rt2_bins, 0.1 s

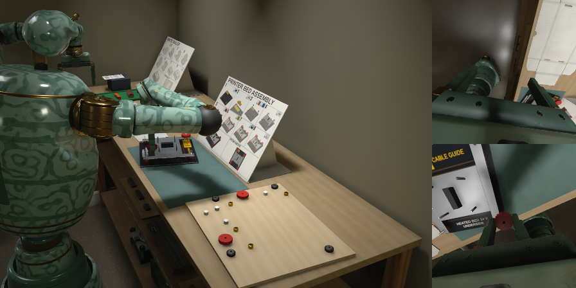R 401 -145 87, 0 0 -100, -73 -68 0, 35. L 463 286 239, 0 0 -100, 78 -62 0, 110. Base. Camera -659 -1074 720, 78 48 -41, 53 -85 1

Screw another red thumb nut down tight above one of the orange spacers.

0 128 135 124 128 127 133 255 128 128 128 128 128 128 0 128 128 128
